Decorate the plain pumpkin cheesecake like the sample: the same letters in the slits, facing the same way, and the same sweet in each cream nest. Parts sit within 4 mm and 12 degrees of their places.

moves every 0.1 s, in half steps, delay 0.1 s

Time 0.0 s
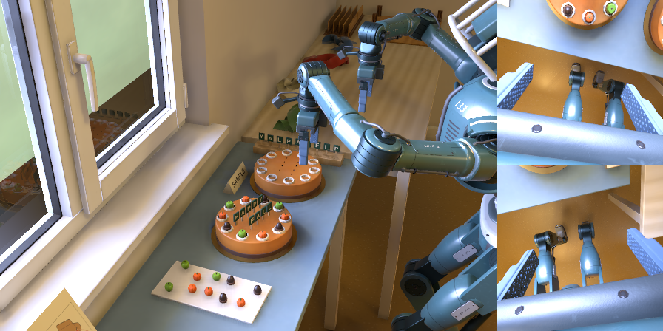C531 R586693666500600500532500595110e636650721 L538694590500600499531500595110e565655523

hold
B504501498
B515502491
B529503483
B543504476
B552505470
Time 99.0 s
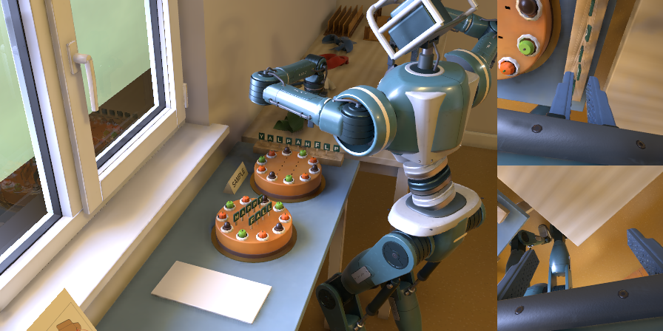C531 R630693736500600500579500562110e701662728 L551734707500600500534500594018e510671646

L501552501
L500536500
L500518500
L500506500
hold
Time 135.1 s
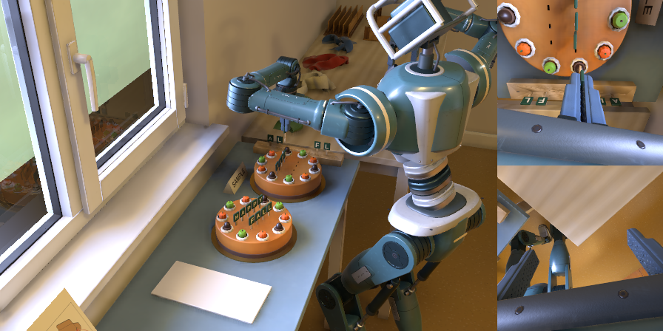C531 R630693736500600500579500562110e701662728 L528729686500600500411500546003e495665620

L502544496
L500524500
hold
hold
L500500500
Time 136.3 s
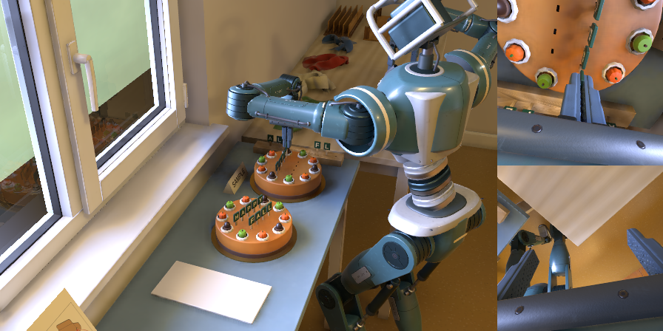C531 R630693736500600500579500562110e701662728 L529741684500600500405500532003e495670620

L499510501
L500512500
L500512500
L500512500
L500512500
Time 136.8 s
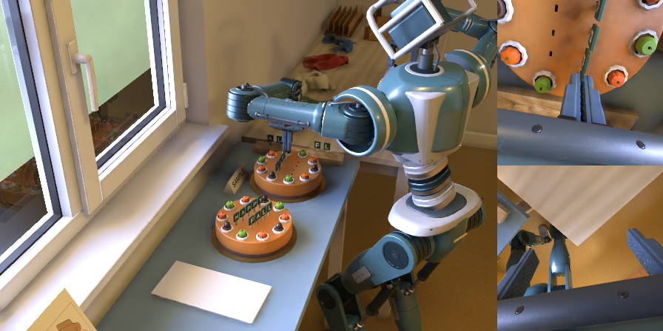C531 R630693736500600500579500562110e701662728 L529744684500600500405500532003e495672620

L500510500
L500508500
hold
hold
hold
L500500500500500500512
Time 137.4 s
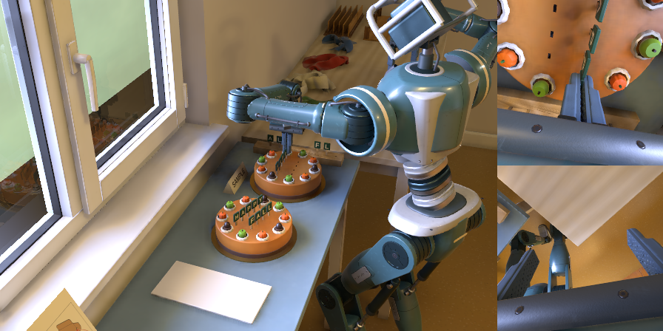C531 R630693736500600500579500562110e701662728 L529746684500600500405500532003e495673621

hold
hold
hold
L501490501
L504472504
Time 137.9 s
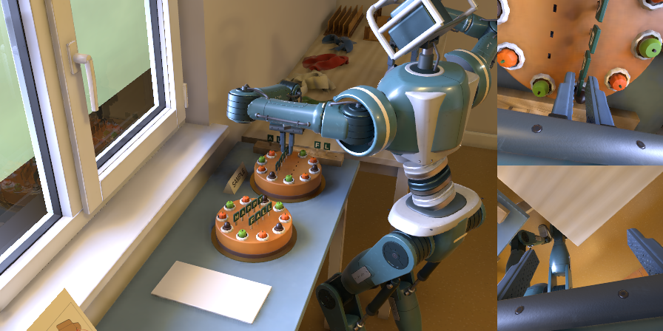C531 R630693736500600500579500562110e701662728 L529746684500600500405500532015e495672621

L514460512500510500500
L526458519500524500503
L535466525500540500500
L536478526500552500500
L536486529500560500500
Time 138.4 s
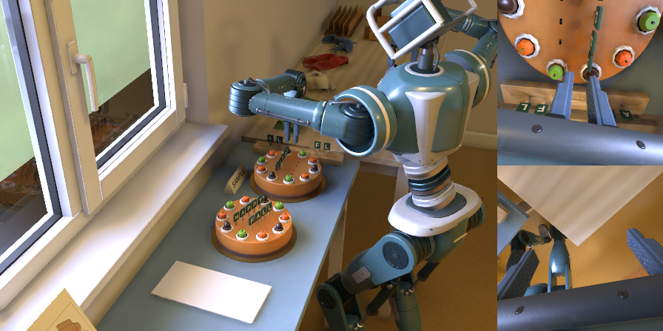C531 R630693736500600500579500562110e701662728 L534737688500600500412500548018e497669625

L538492528500562500500
L538498528500562500500
L538500528500562500500e523496539
L536502529500562500500
L535504528500560500500
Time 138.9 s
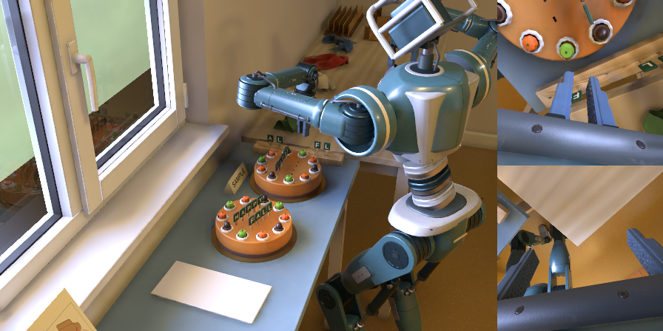C531 R630693736500600500579500562110e701662728 L544736696500600500452500588018e502668635

L536508526500562500500
L536514526501562499500
L532522525501562499500
L526528522501562501500
L521534516501550501500
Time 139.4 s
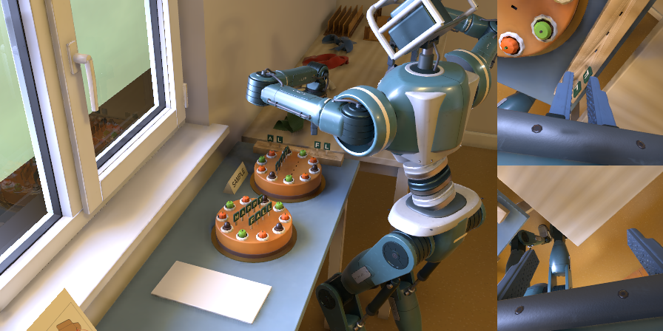C531 R630693736500600500579500562110e701662728 L554739703500600500514500599018e510672646

L514538509500530500500
L507530504500514500500
L501514501
hold
hold
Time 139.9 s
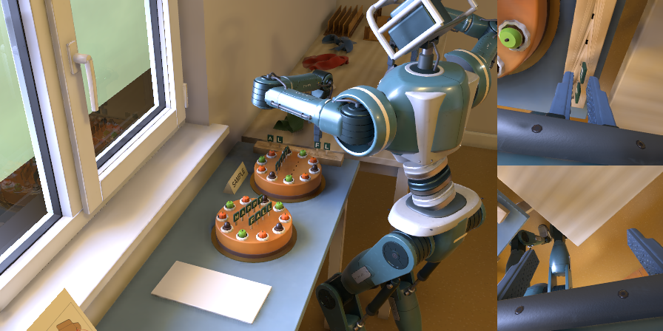C531 R630693736500600500579500562110e701662728 L557746705500600500533500594018e512675648

L500516503
L498532504
L500536503
L500528500
L500516500
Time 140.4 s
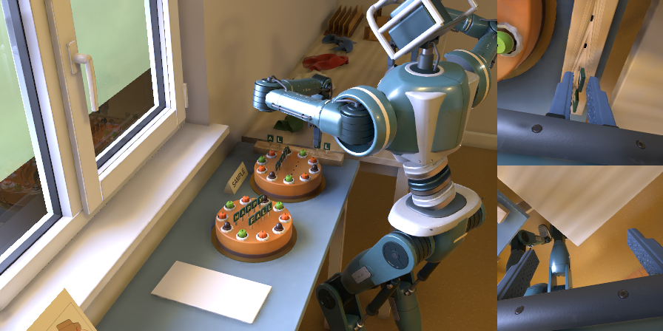C531 R630693736500600500579500562110e701662728 L557751706500600500533500594018e512678648

L500504500500500500482
L500500500
hold
hold
L500498500
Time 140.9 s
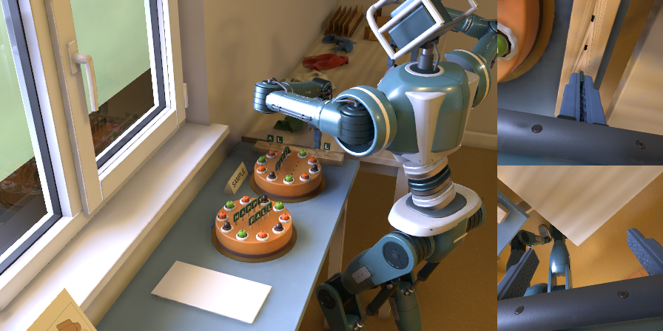C531 R630693736500600500579500562110e701662728 L557753706500600500533500594003e513679649

L500484500
L500466500
L499446499500494500500
L499428496500484500500
L495418489500466500500
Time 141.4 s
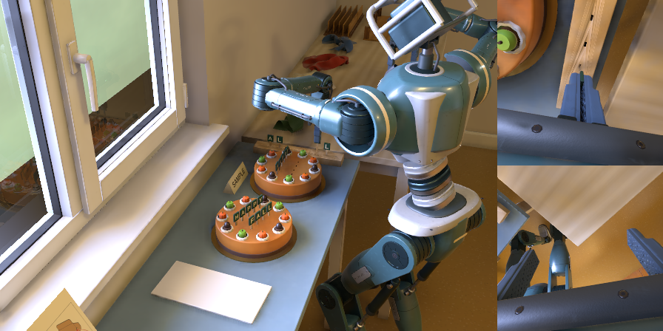C531 R630693736500600500579500562110e701662728 L556746706500600500532500595003e512676648

L488414476499448499500e481446474
L478420460499442499500
L473434446500442500500
L465454431500442500500
L459472423499440499500
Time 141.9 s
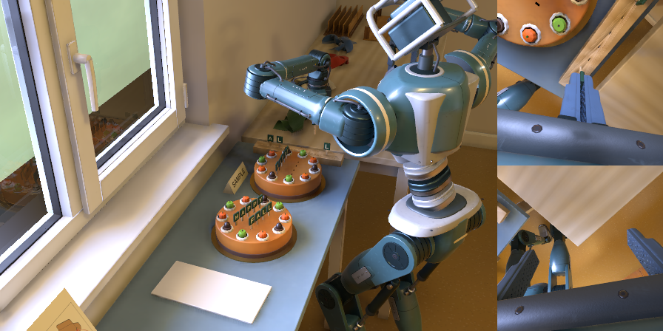C531 R630693736500600500579500562110e701662729 L552725698500600501488499599003e506663639

L456488420499440499500
L455498418497442500500
L457502417497442500500
L455504418500442500500
L456516420500442500500
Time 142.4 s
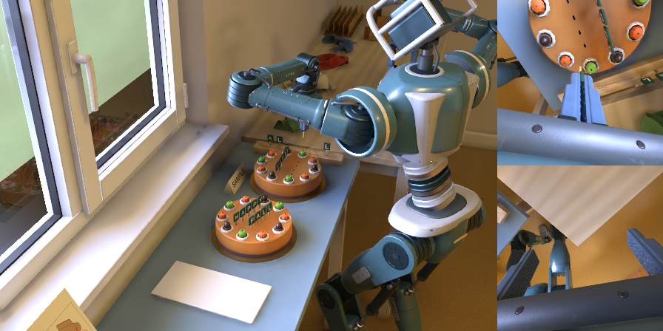C531 R630693736500600500579500562110e701662729 L541722676500600500438500578003e495661617

L461534427497442500500
L472556444497444500500e489520439
L481570466500452500500
L490564484500472500500
L497548494500490500500
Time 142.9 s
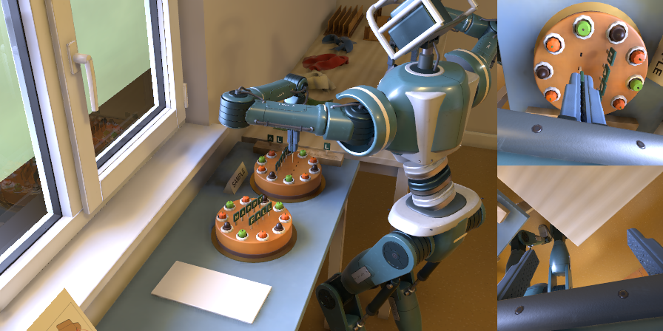C531 R630693736500600500579500562110e701662728 L532733659500600500407500537003e491666598

L500524500
hold
hold
L500500500
L500502500
L500506500
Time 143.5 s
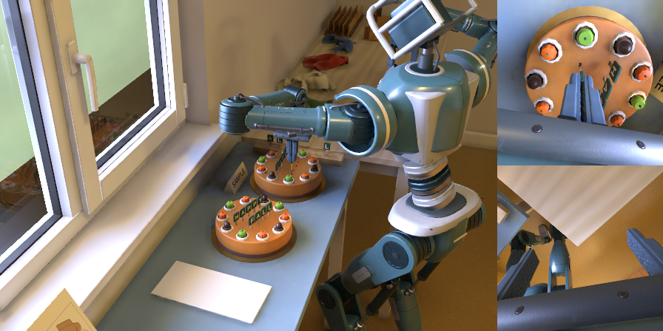C531 R630693736500600500579500562110e701662728 L532739658500600500406500533003e490669598

L499508501
L499510501
L500512500
L501512499
L500512500
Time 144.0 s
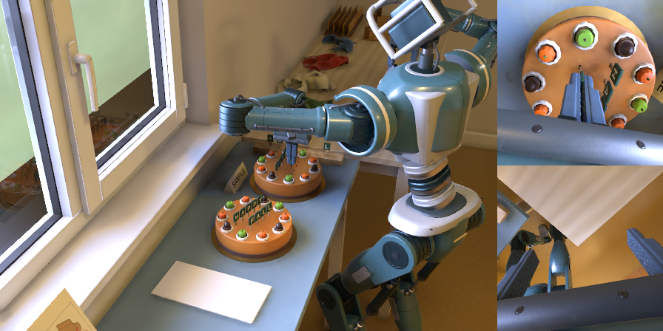C531 R630693736500600500579500562110e701662728 L532742658500600500406500533003e490671598

L500512500
L500510500
L500510500
L500512500
L500512500
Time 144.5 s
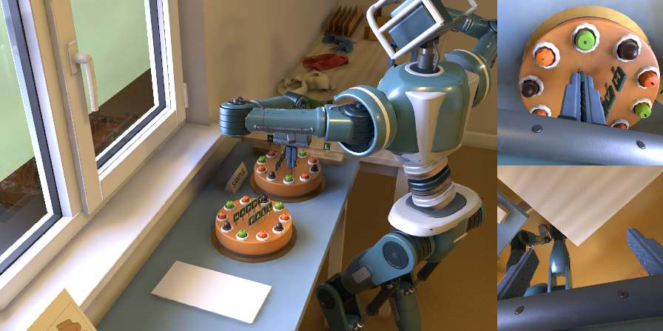C531 R630693736500600500579500562110e701662728 L532745658500600500406500533003e490672598

L500508500
hold
hold
L500500500500500500512
hold
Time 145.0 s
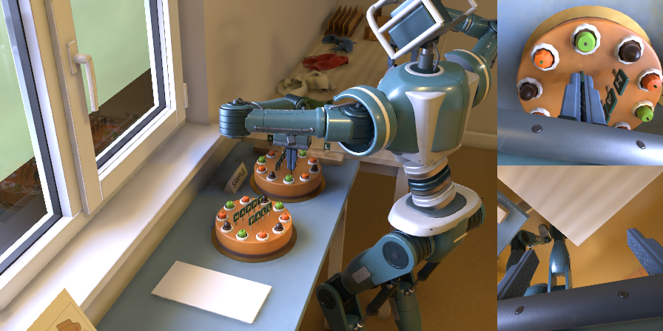C531 R630693736500600500579500562110e701662728 L532746658500600500406500533003e490673599

hold
hold
hold
L500490503
L498474507
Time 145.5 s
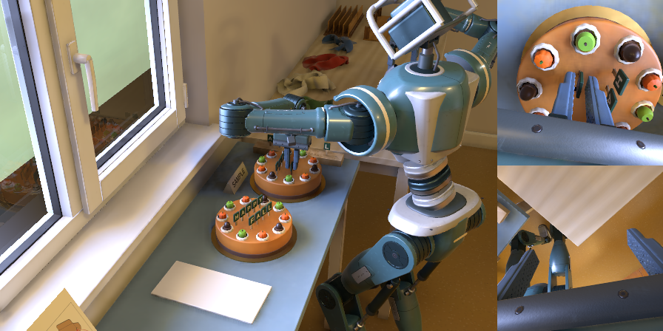C531 R630693736500600500579500562110e701662728 L532746658500600500406500533015e490673599

L495462524500506500500
L489456546500518500503
L484462565500532500500e507474548
L483476569500546500500
L483488569500554500500
